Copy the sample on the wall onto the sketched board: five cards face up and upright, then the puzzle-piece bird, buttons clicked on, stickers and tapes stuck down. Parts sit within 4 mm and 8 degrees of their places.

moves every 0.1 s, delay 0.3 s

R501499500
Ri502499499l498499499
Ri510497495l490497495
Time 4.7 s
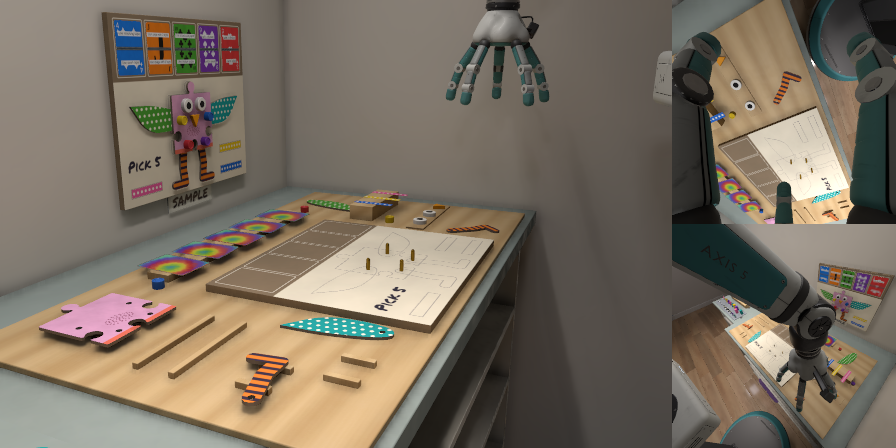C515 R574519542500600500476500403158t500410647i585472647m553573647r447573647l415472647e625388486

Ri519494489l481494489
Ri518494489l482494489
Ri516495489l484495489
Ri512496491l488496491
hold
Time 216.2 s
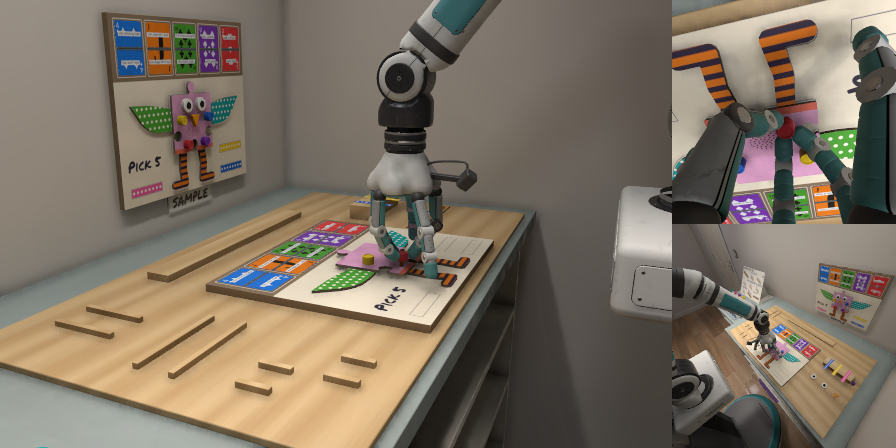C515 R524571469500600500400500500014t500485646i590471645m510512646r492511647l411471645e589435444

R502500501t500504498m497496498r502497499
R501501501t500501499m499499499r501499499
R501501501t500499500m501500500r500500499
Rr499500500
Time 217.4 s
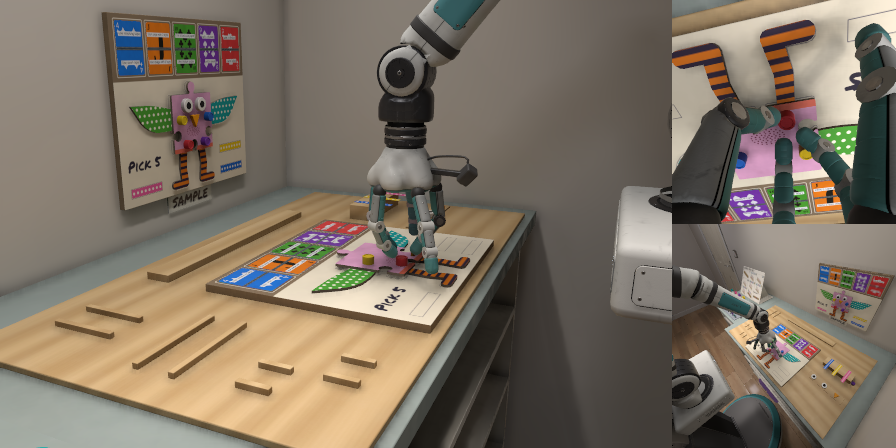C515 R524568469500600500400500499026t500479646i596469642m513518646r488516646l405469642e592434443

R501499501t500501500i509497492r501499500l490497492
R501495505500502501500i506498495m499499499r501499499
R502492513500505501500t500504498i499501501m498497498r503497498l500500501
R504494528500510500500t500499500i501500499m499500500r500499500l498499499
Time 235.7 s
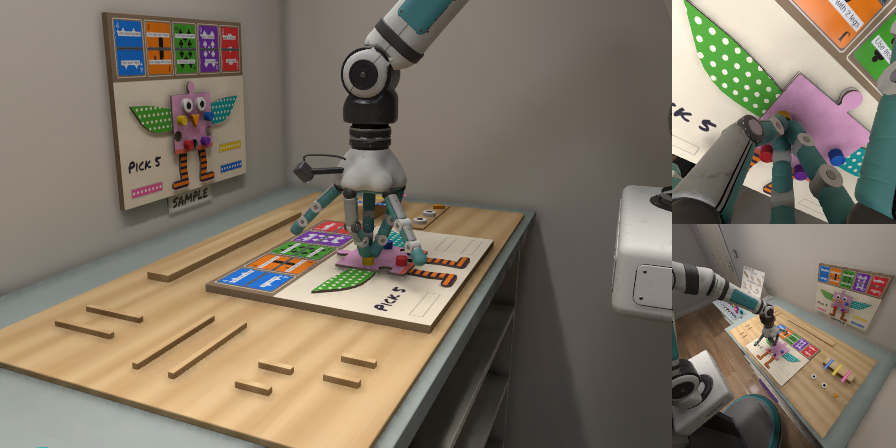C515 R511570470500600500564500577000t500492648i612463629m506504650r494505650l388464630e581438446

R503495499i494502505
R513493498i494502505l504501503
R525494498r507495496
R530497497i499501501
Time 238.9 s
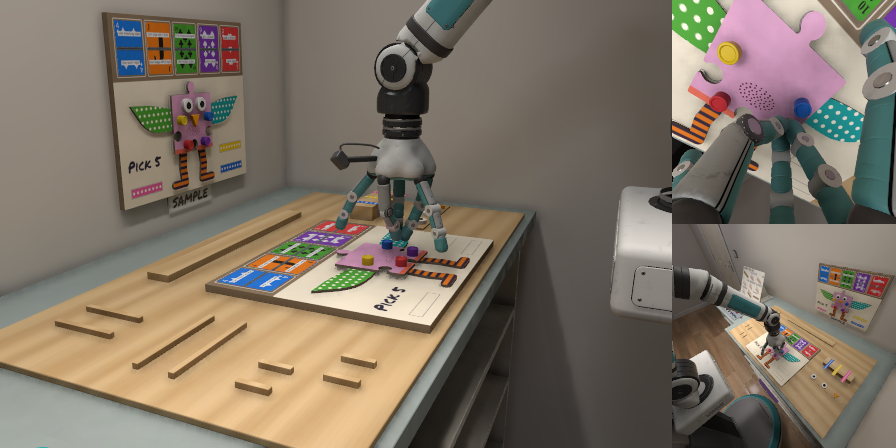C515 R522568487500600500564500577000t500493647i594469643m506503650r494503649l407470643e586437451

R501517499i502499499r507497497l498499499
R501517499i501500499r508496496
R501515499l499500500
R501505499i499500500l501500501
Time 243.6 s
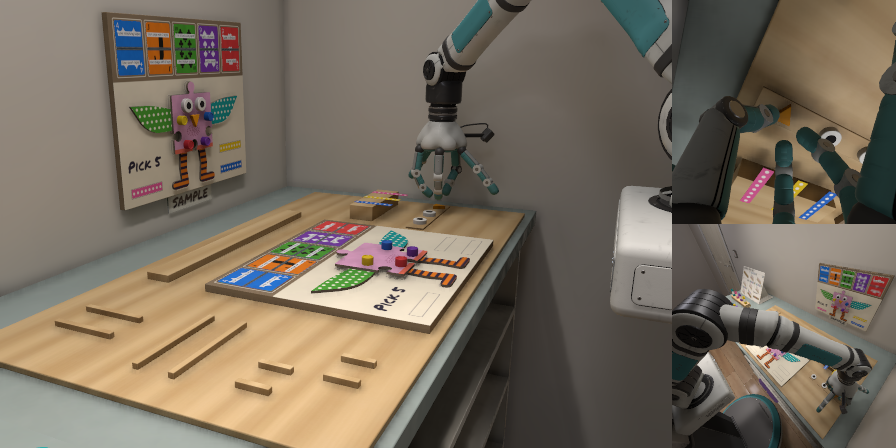C515 R554573573500600500422500438026t500479647i613463629m512517647r488517647l387463629e589459493

hold
Rm500501500
hold
Rt500502500m499498500r501499500
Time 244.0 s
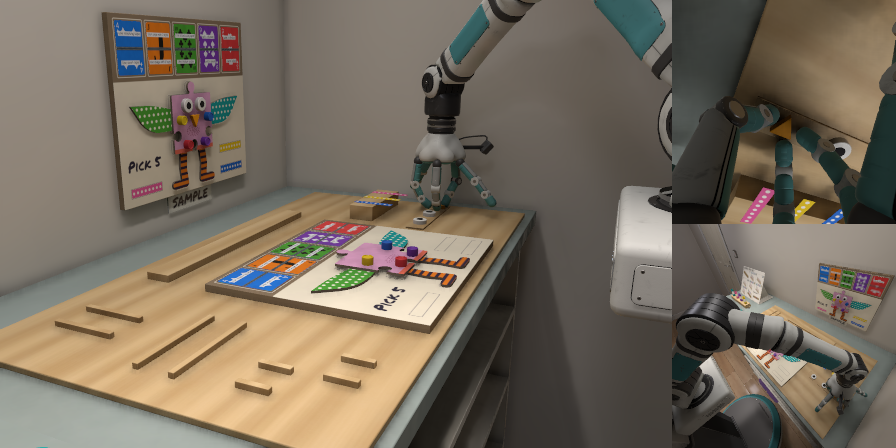C515 R554577573500600500420500439026t500479647i613463629m512516647r488517647l387463629e589460495

R501501499t500505500m497496500r503496500
R501502499t500505500
R501503499t500505500m497496500r503496500
R501505500t500505500m497496500r503496500
R501506499t500505500m497496500r503496500
R501507499t500501499m499499499r500499499
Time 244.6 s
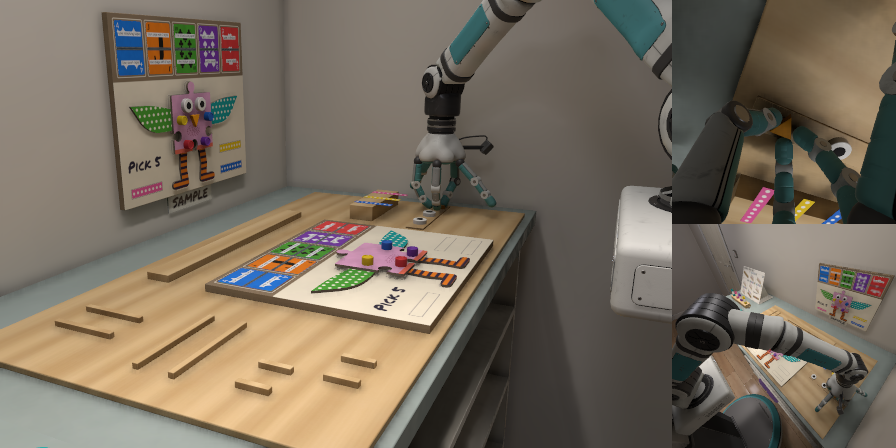C515 R554577573500600500421500439016t500484647i613463629m509513647r490514647l387463629e589460495

Rt500504497i498501502m497497497r502497497l501500501
Rt500507495i495502505m495495496r504494496l504501504
Rt500508495i494502505m495494496r504494496l507502506
Rt500507496i494502505l507503506
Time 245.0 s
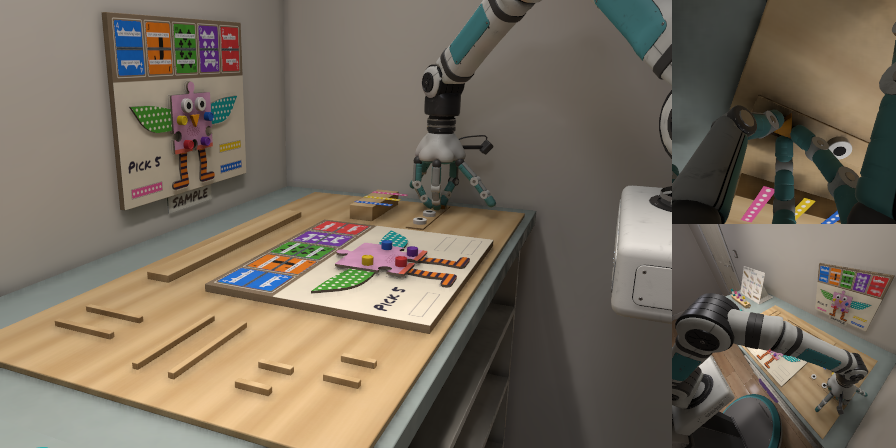C515 R554577574500600500421500439013t500486646i613464629m509511646r491513646l387463629e589460495

Ri494502505r504495497l506502505
Ri494502505l506502505
R502505499i494502504l506502504
R502497499i494502504
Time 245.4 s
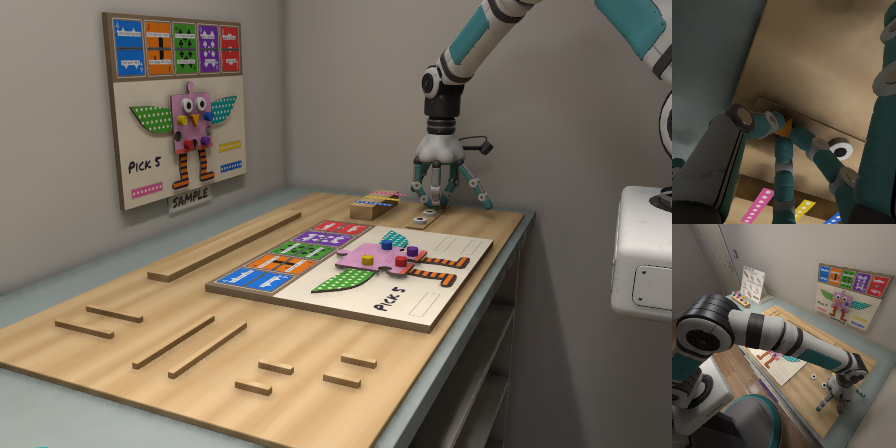C515 R554577574500600500421500439012t500487645i606466635m509511646r492512646l395466636e589460495

R501489499i493502504l503501502
R501481498i493502504r505495497l505502503
R500478497i493502504r503496497l506502503
R499480494i494502503l504501502
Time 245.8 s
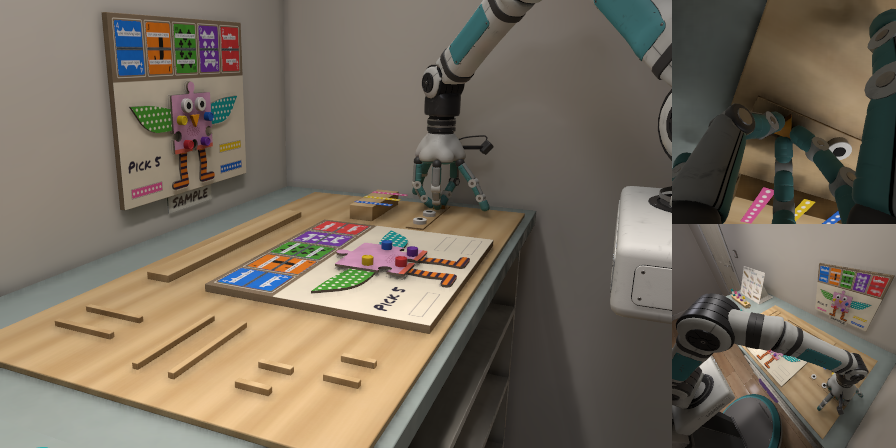C515 R554576574500600500420500439008t500489644i598468640m508510645r492511645l401468640e589460494

R496484489t500493505i519494486m501504503r498504503l483494487
R491489475t500497504m499501503r500502503
R485493462t500499503
R481496452t500504501m497497501r503497501
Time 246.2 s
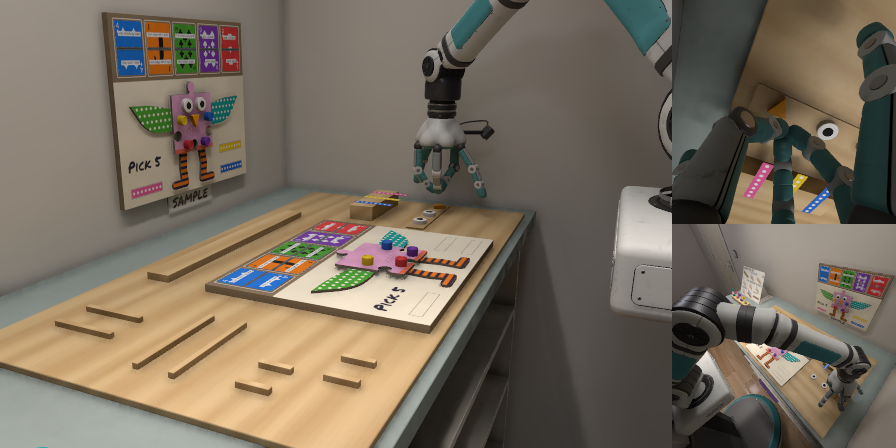C515 R553567571500600500421500439003t500492643i595469642m507507644r493508644l402468641e590455490

R480498447t500504500m496495501r503496500
R485499460t500505500m495494502r504496500l499500499
Rt500504500r506494501
R500500498t500503498i499500501m495495497r504496497l500501500
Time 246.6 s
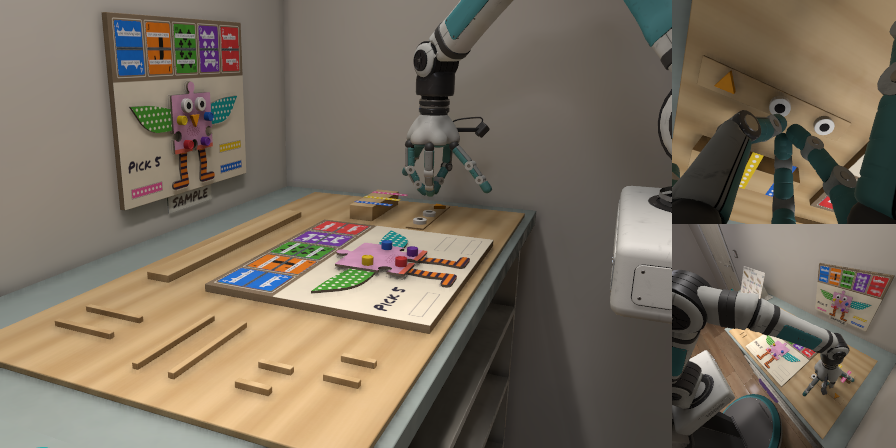C515 R545566551500600500420500439003t500492647i613464629m506507648r493508648l388463630e589447478

Rt500507496i496501504m492491495r507493494l504501504
Rt500505497i494502505m494495497r505496495l506502505
R501499499
Rt500500499i498501501m496499499r502500498l502501502
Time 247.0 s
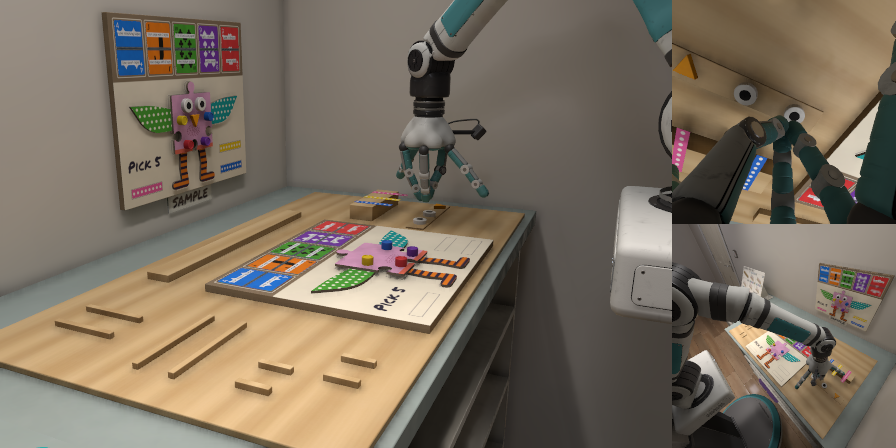C515 R543566547500600500420500439000t500494647i612464630m506504650r493505648l388464630e589446476

Rt500491500i503499497m502507499r497507499l497499497
Rt500485500i506498495m507513497r494512499l495498495
Rt500486500i504498497m509516499r494512500l495498496
Rt500491500i503499498m507511498r495508500
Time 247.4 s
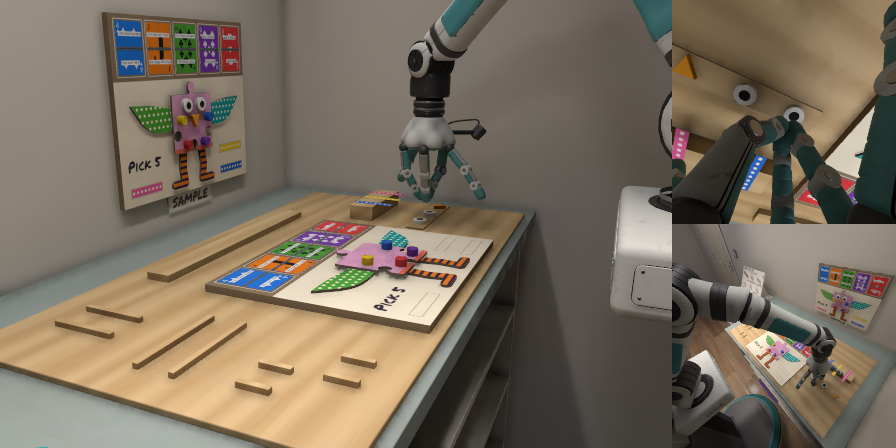C515 R543566547500600500420500439001t500491647i608465633m506505651r493507647l392465633e589446476

hold
Rr499502500
hold
hold
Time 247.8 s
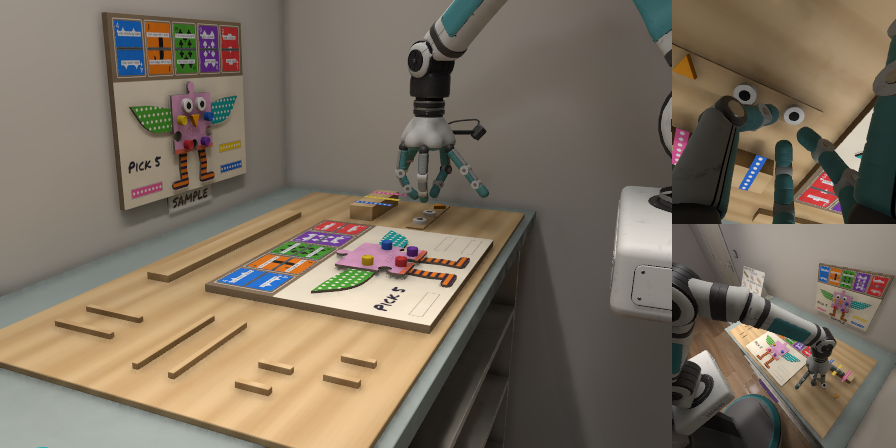C515 R543566547500600500420500439029t500477647i613463629m513518647r487518647l387463629e589446476

R505499511t500502500m499498500r501499500
R511499523500499500500t500504499m498497499r502497499l501501501
R516500537t500502500m499499500r501499500l500501500
R520500545500498500500l499500500
R520501545t500499500
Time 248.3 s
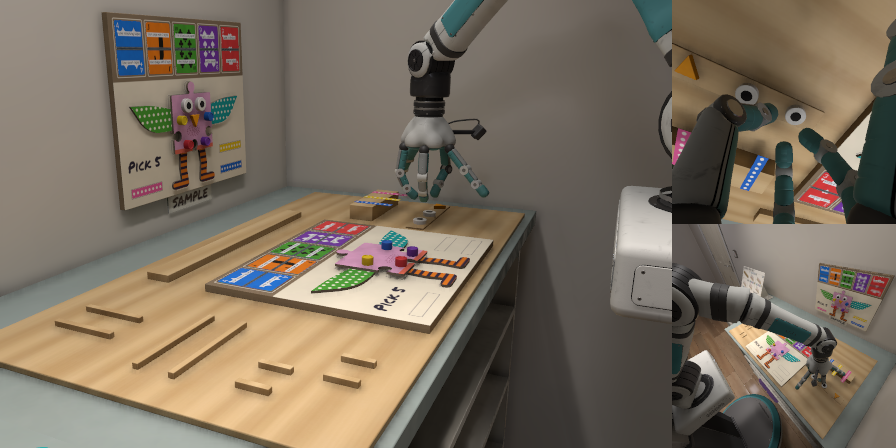C515 R545566551500600500421500439028t500478647i613463629m513518647r487518647l387463629e589447479

R517502538501499500500
R510507523l501500501
R505512509
R502508502
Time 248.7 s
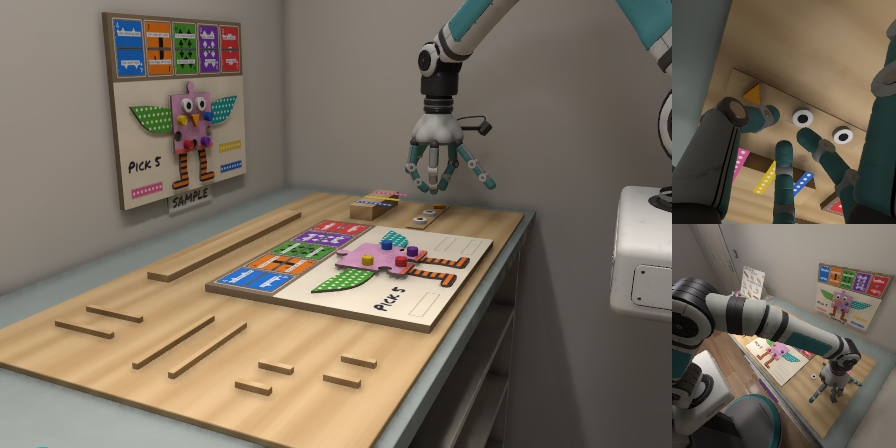C515 R552566570500600499422500437026t500479647i613463629m512517647r488517647l387464629e590455490

hold
R500499498
hold
hold
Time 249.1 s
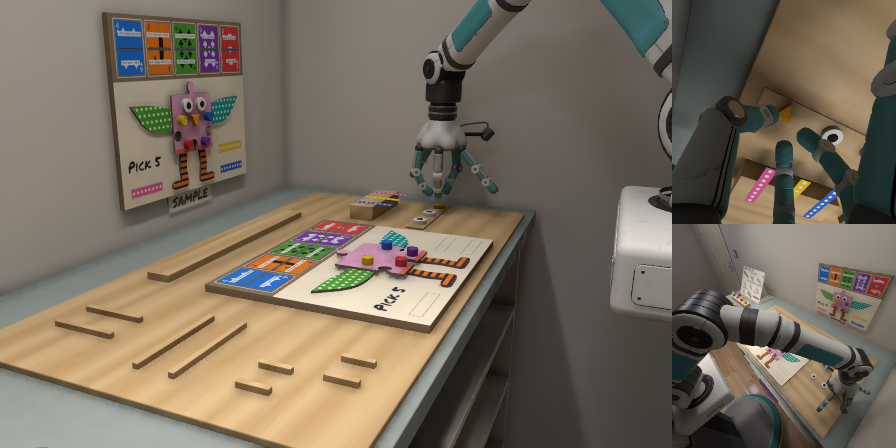C515 R554570574500600500422500437026t500479646i613463629m512517647r488517647l387464629e590458493

hold
R501507499500501501500
R501515500500502501500
R501515500500502500500
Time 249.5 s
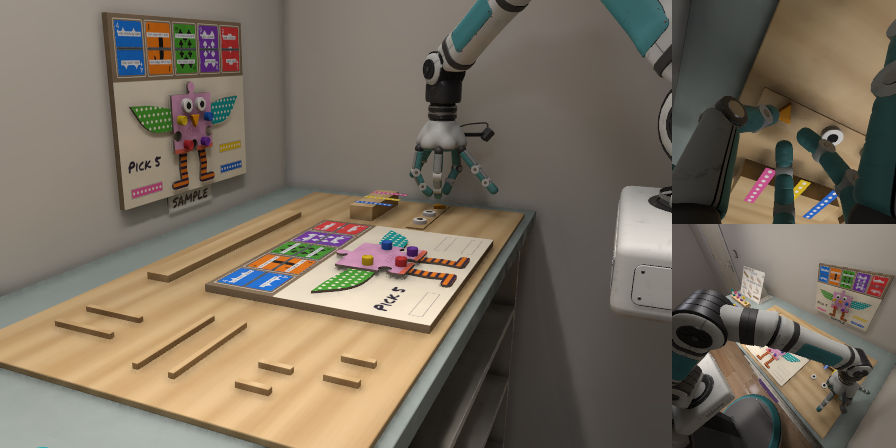C515 R554570574500600500422500437026t500479646i613463629m512517647r488517647l387464629e590458492

R500510499
R500505499
hold
R501499499
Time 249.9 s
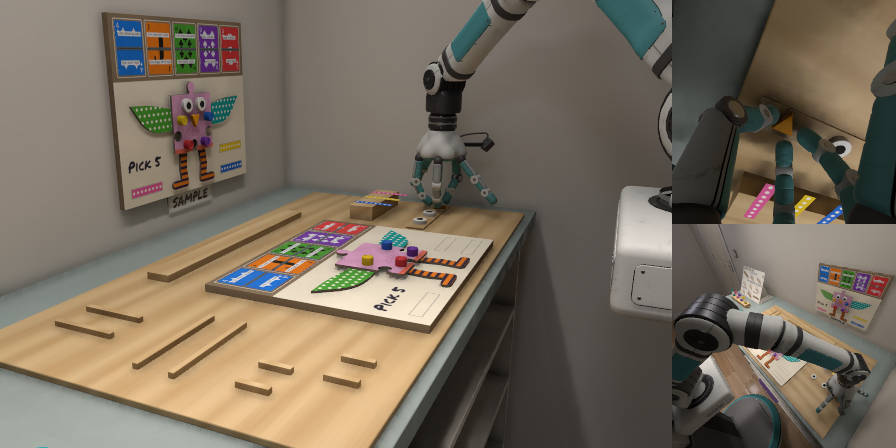C515 R554576574500600500421500439026t500479646i613463629m512517647r488517647l387464629e589460495

hold
Rt500501500m499498500r501498500
R500500499t500504500m497495500r503496500
R500502499t500504500r503496500
R501503499t500505500m497495500r503495500
R501505499t500504500m497496500r503496500
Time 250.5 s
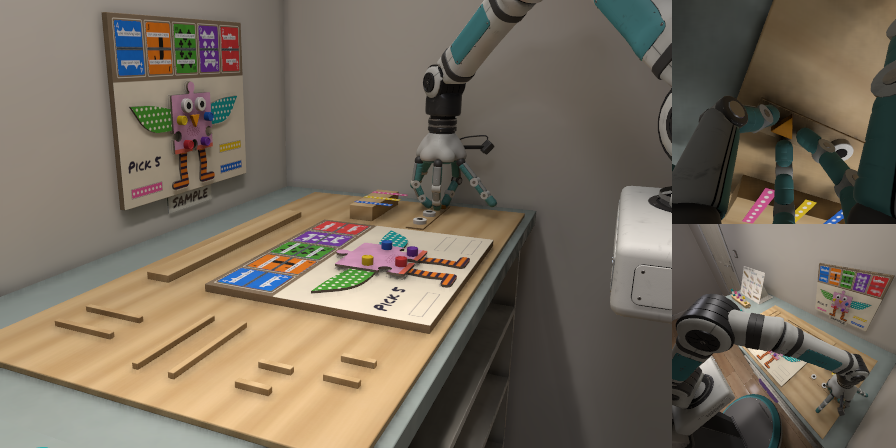C515 R554577574500600500421500439023t500480646i613463629m511516647r489516647l387464629e589460495

Rt500504500m497496500r503496500
R502507499t500501500m499500500r500499500
Rt500504498i499500501m498498498r502497498l501500501
Rt500507496i496501503m496495496r504495496l504501503
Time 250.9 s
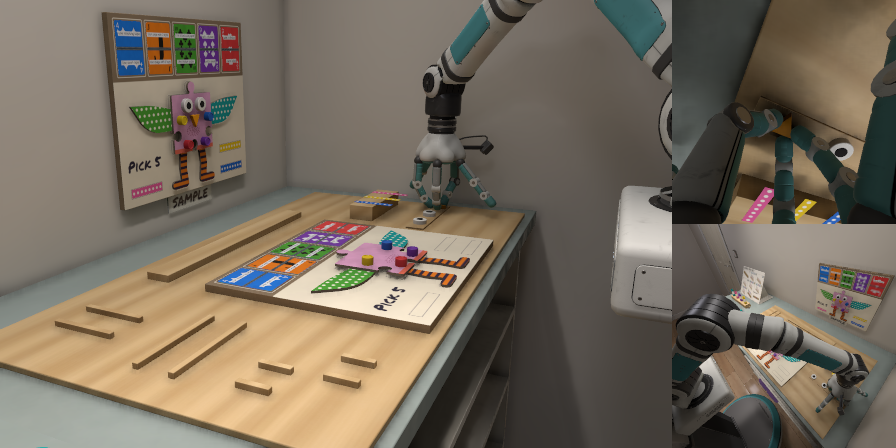C515 R554577574499600500421500439013t500485647i613463629m509511647r491512647l387464629e589460495

Rt500508495i493502506m495493495r505493495l507502506
Rm495494496r504494496
Ri494502505l506502505
Ri494502505l506502505
R502504499i494502505l506502505
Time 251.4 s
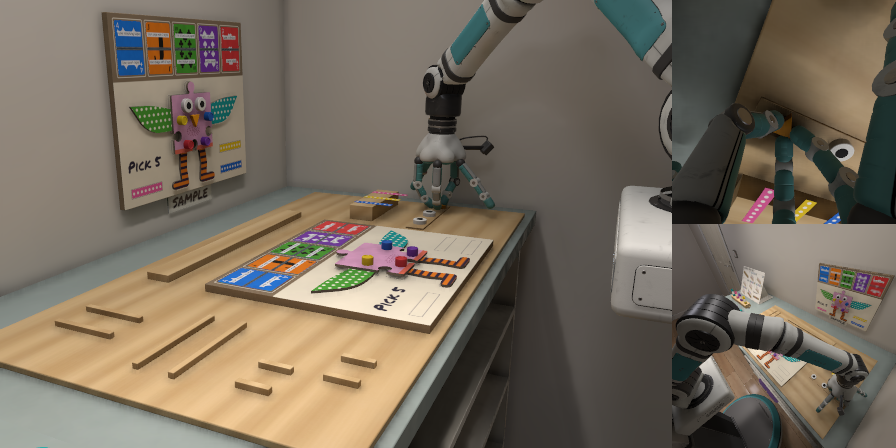C515 R554577574499600500421500439011t500486646i608465634m508511646r492511646l392465633e589460495

R502497499i494502504l506502504
R502488499i497501502l503501502
R501480499
R500478497t500506497i498501501r505495497l503501502
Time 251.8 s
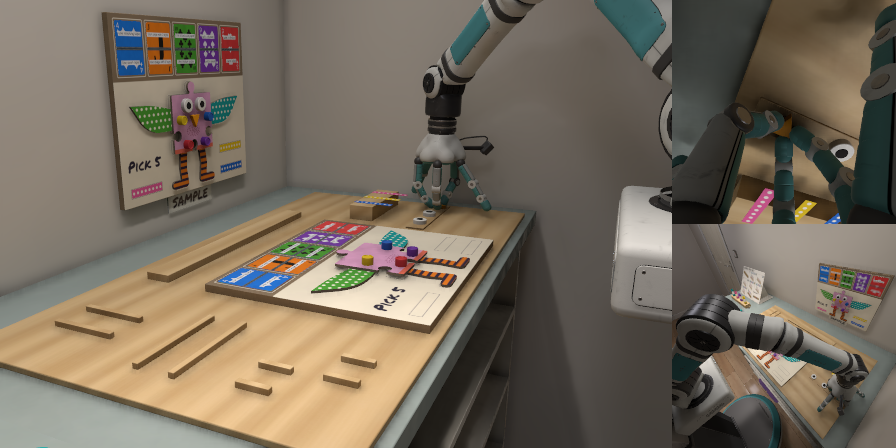C515 R554577574500600500421500439011t500486645i601467639m508511646r492511646l398467639e589460495

R498481493
R495484488
R490489475i497501502
R485494462
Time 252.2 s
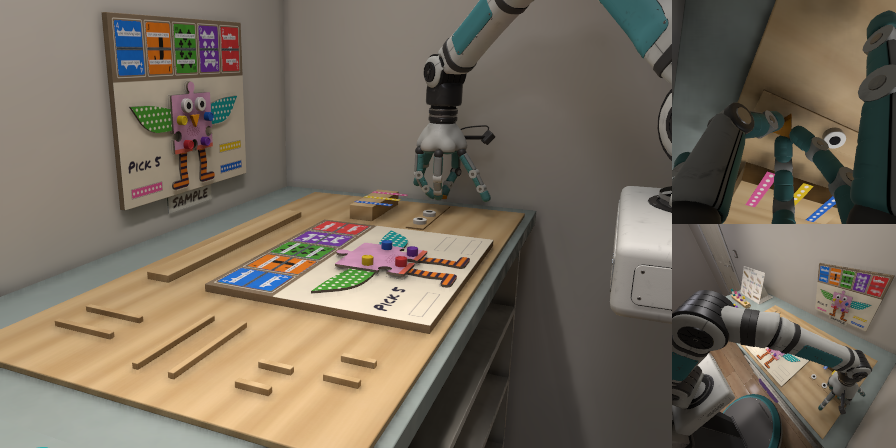C515 R554570573500600500421500439012t500486646i598468641m508511646r492511646l402468641e590456491

R481496452
R480498447
R479499446
R478499446500499500500
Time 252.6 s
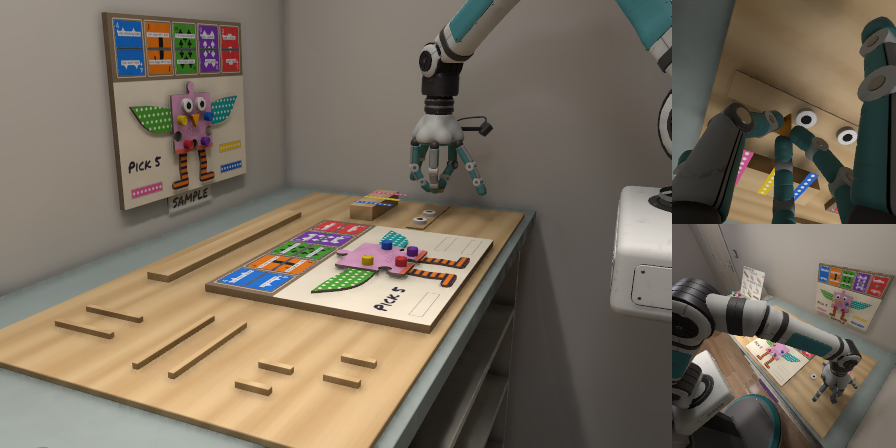C515 R549566561500600500421500439011t500486646i595469643m508511646r492511646l404469642e589449482

R478499446
R479500446
R479500446
R479499445
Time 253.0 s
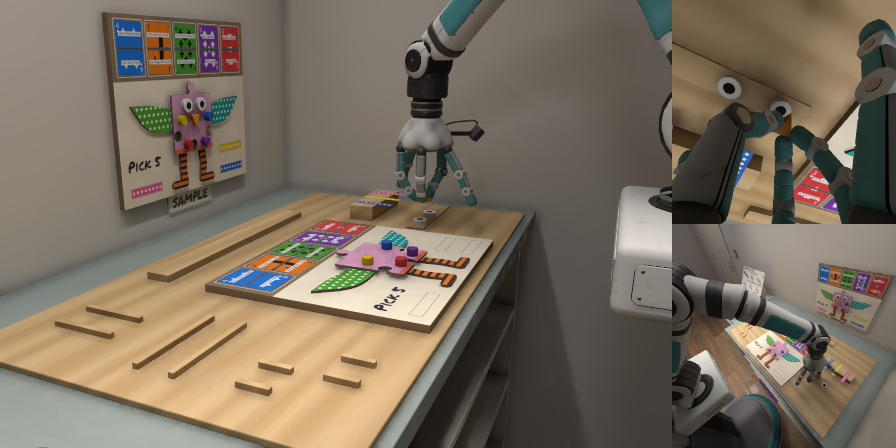C515 R539566537500600501421501438011t500486646i594470643m508511646r492511646l404469642e588442469

R479499446
R479499447499499501500r506496497
R479500447
R479500448
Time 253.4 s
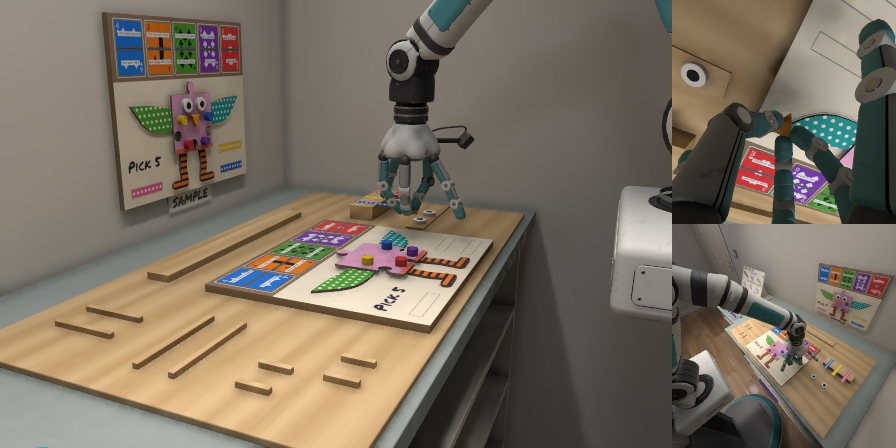C515 R529566513500600501421501438011t500486646i594470643m508511646r492511646l404469642e587438458

R481500452
R484502459
R491508475
R497512490
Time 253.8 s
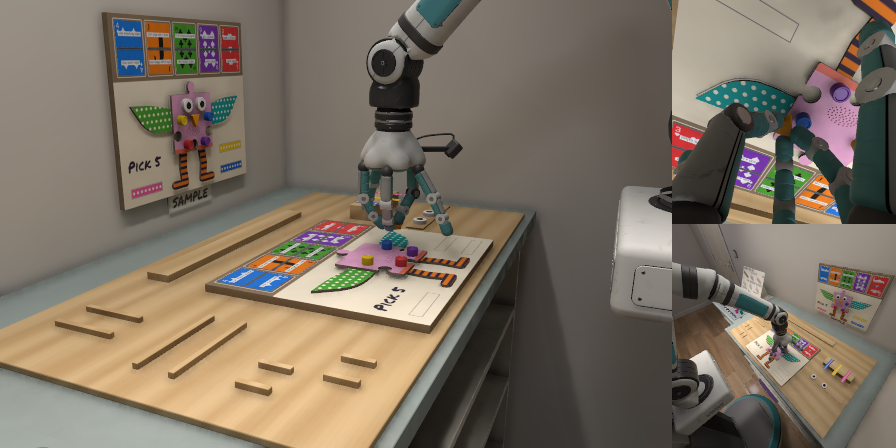C515 R519566489500600501422500438012t500486646i594470643m509511646r492511646l404469642e586437450

R500508498r505495496
R501502500
hold
hold
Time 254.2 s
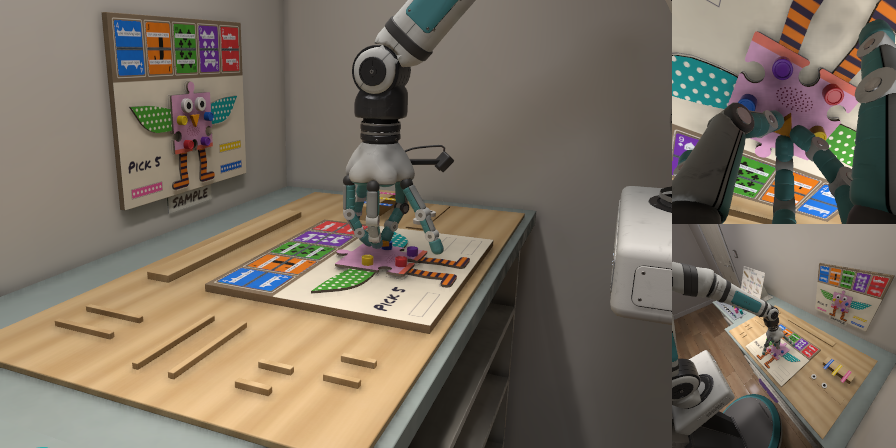C515 R515570480500600501422500438012t500486646i594470643m509511646r493511646l404469642e583438449

hold
hold
R501500501
R502500501
hold
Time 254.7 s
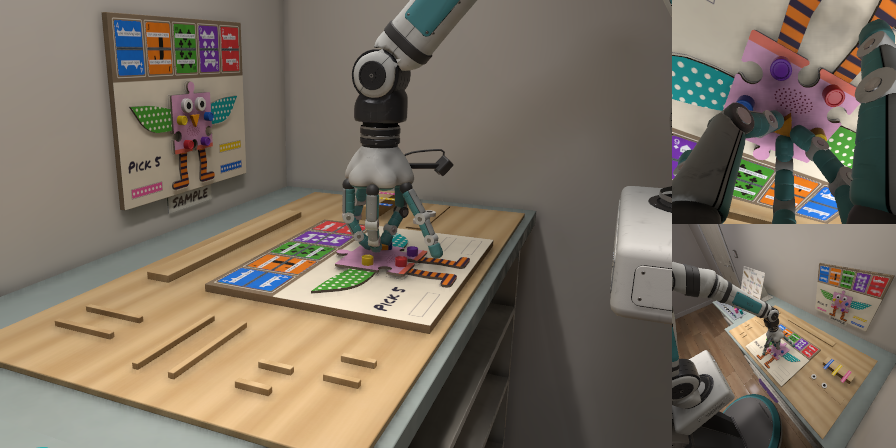C515 R515570480500600500422500438011t500486646i594470643m509510646r493511646l404469642e583438449

hold
R501499501
hold
R500500500
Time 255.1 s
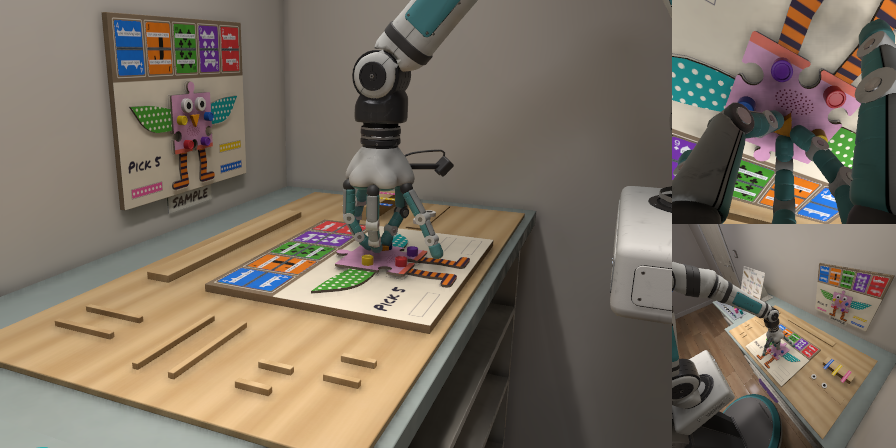C515 R515570480499600500422500438011t500486646i594470643m509510646r493511646l404469642e583438449

R499503499
R499505499500500499500
R500506500
R501505500m493495496
hold
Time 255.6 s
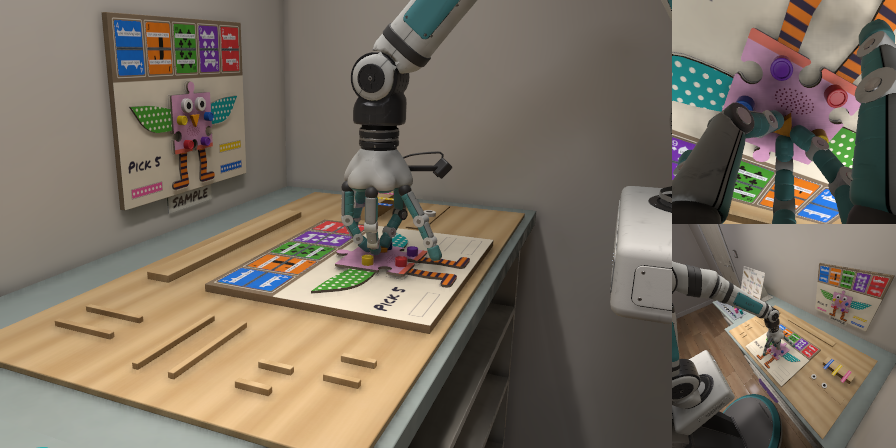C515 R515572480500600500422500438011t500486646i594470643m509510646r493511646l404469642e582439449

hold
hold
Rt500505497m495496497r504497497
Rt500502499m498499499r501499499
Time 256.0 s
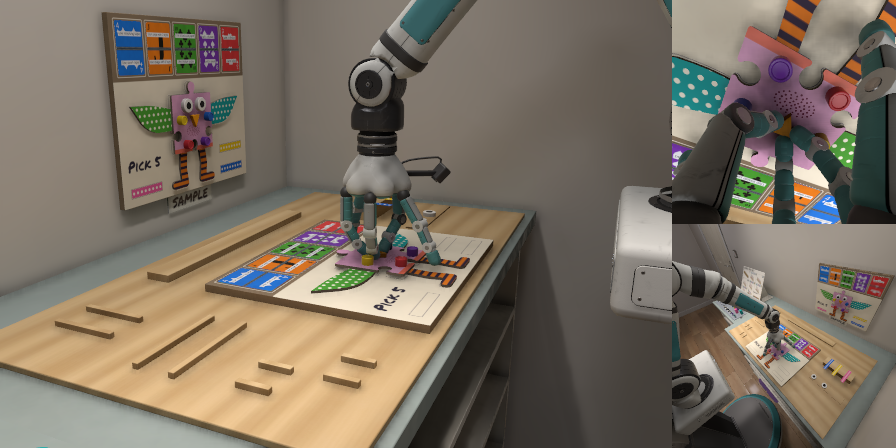C515 R514573479501600500422501438012t500485646i594470643m509511646r492511646l404469642e581439450

Rt500499500m500501500r500501500
hold
Rt500499500m501501500r500501500
Rt500499500m501501500r499501500
Rt500497500m502503500r498503500
Rt500496500m502504500r498504500
Rt500496500m502504500r498503500
Rt500497500m502504501
R501499500t500498500
R501498500t500499500m502504502
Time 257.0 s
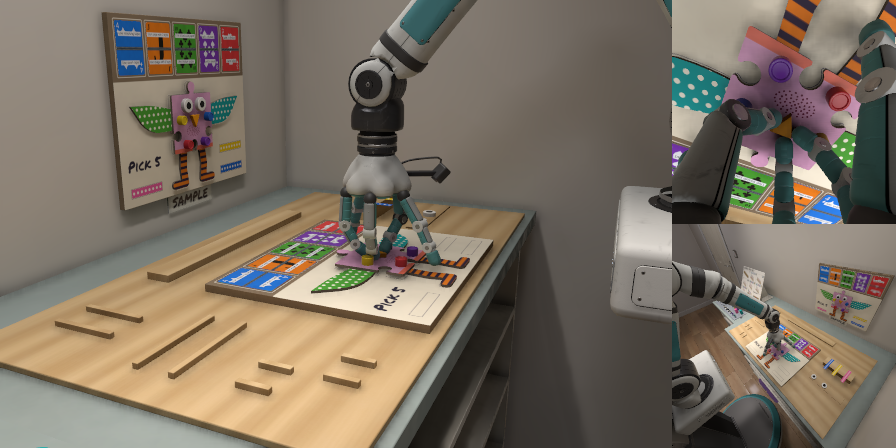C515 R514573480501600500422501438019t500481646i594470643m510512645r490514646l404469642e581439450

R501495500t500502500
R501488500m502504502
R501483500i503499498l497499498
R501487500t500500501i510497493m499500500l491497494
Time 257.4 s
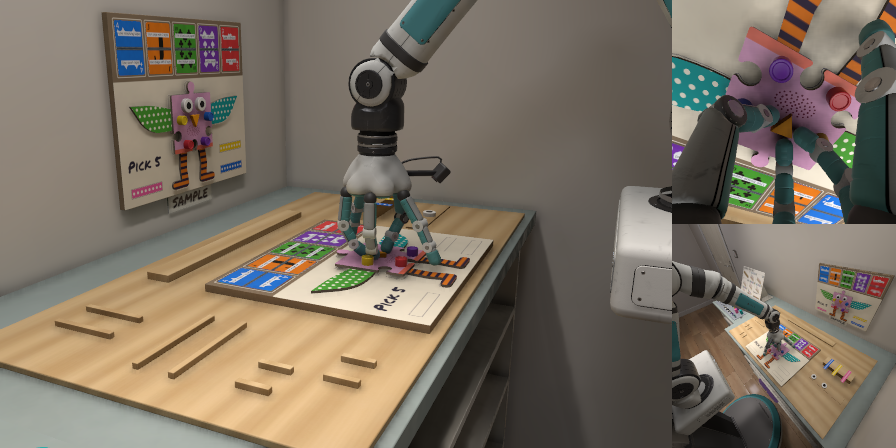C515 R515573480501600500422501438022t500479646i594470643m511514646r489515646l404469642e581439449

Rt500499501i511496493m499499500r499501501l491497493
Ri511496492l492497494
Ri510497492
R502498502t500498500i507498493m501501500r499501500l495498496
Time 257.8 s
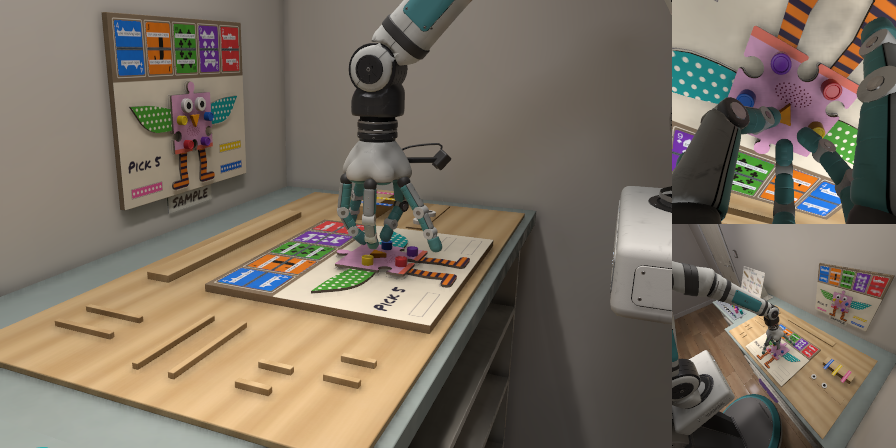C515 R514568479500600500422500438023t500481646i600468640m512517647r489515646l399467639e584437448

R503496506500502501500t500495500m503504500r497504500l496499497
R506493512500506501500t500495500i504499496l496499496
R511495525500512500500i502499498l496499496
R516498537500518500500
